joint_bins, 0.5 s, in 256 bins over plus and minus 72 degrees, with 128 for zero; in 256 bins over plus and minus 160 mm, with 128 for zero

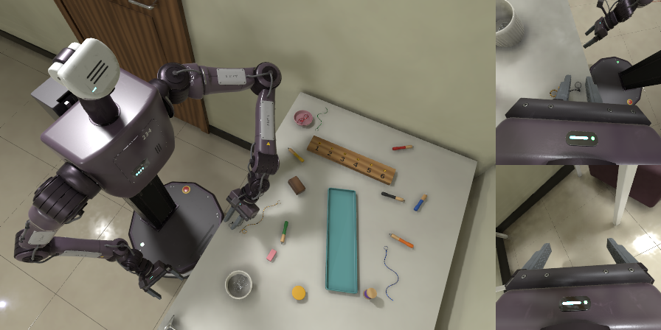R joints -33 34 -38 85 30 -7 -118, 255 -260 534, 68 -1 -73, -32 -90 -29, 110. L joints 70 50 -96 108 -47 13 -140, 378 42 815, -17 -63 -75, -97 25 0, 28. Torso joints 694. Base. Camera 652 -212 1954, -27 38 -89, 84 55 -2

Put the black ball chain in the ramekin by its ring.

128 128 128 128 128 128 128 255 125 126 126 124 131 127 124 56 128 128 128 128
